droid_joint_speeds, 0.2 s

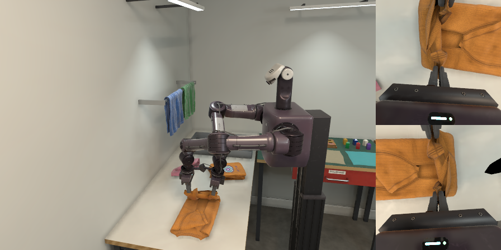R joints 97 -2 -116 98 -72 -4 19, 399 19 898, 15 -13 -98, -17 -98 11, 3. L joints 92 6 -114 69 -63 13 -34, 537 -6 896, -1 -10 -99, 17 98 -11, 4. Torso joints 776. Base. Camera 403 1329 1713, 9 -95 -31, -100 -8 -4

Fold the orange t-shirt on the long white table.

[0.00, 0.00, 0.00, 0.00, 0.00, 0.00, 0.00, 0.99, 0.00, 0.00, 0.00, -0.01, 0.00, 0.00, 0.00, 0.98, 0.000, 0.049, 0.261, 0.00]
